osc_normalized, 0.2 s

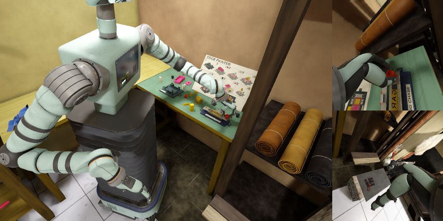R 242 -321 65, 0 0 -100, 100 0 0, 81, tips 13 -10 103, 18 89 104, 3 90 105. L 540 245 56, -1 1 -100, -99 -11 1, 15, tips 13 -25 104, 20 -52 105, 5 -52 105. Base. Camera 439 -581 725, -23 73 -64, 95 30 0

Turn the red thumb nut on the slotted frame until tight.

[0.000, 0.000, 0.000, 0.000, 0.000, 0.000, -1.00, 0.000, 0.000, 0.000, 0.000, 0.000, 0.000, 0.000, 0.000, 0.000, -0.009, -0.005, -0.002, 0.003, -0.002, -0.660, 1.00, 0.009, -0.021, -0.011, -0.001, 0.019, -0.008, -0.001, 0.013, -0.002, 0.000, 0.000, 0.000]
